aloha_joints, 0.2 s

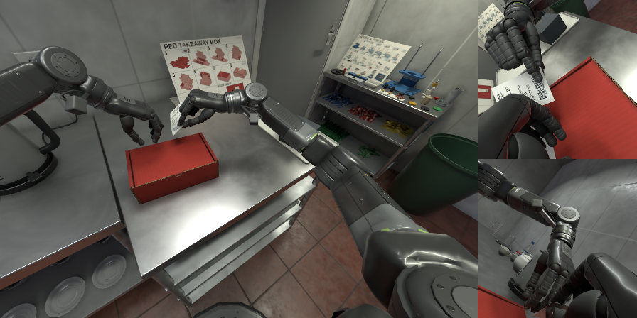R joints 72 37 -49 73 135 -58 -67, 602 -85 974, 13 73 -67, 13 66 74, 0, tips 15 41 124, 17 51 125, 6 45 62, -10 43 56, -22 42 51. L joints 105 16 -90 55 122 -70 -50, 615 18 933, 0 0 -100, -9 100 0, 20, tips 15 -30 125, 21 -64 125, 4 -64 126, -13 -65 121, -27 -67 109. Torso joints 194. Base. Head -24 38. Camera 147 -37 1279, 62 -33 -71, -41 -91 6
[1.830, 0.287, -1.569, 0.958, 2.121, -1.220, -0.872, 0.21, 0.015, -0.030, 0.125, 0.021, -0.064, 0.125, 0.004, -0.064, 0.126, -0.013, -0.065, 0.121, -0.027, -0.067, 0.109, 1.256, 0.641, -0.854, 1.282, 2.362, -1.005, -1.178, 0.00, 0.015, 0.041, 0.124, 0.017, 0.051, 0.125, 0.006, 0.045, 0.062, -0.010, 0.043, 0.056, -0.022, 0.042, 0.051, 0.194, 0.000, 0.000, 0.000, -0.427, 0.657]

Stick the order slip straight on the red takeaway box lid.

[1.827, 0.287, -1.570, 0.957, 2.120, -1.217, -0.873, 0.21, 0.015, -0.029, 0.125, 0.021, -0.064, 0.126, 0.004, -0.064, 0.126, -0.013, -0.065, 0.121, -0.027, -0.067, 0.109, 1.243, 0.563, -0.806, 1.173, 2.485, -1.237, -1.299, 0.00, 0.022, 0.056, 0.118, 0.020, 0.035, 0.118, 0.006, 0.045, 0.062, -0.010, 0.044, 0.055, -0.022, 0.042, 0.051, 0.194, 0.000, 0.000, 0.000, -0.427, 0.657]
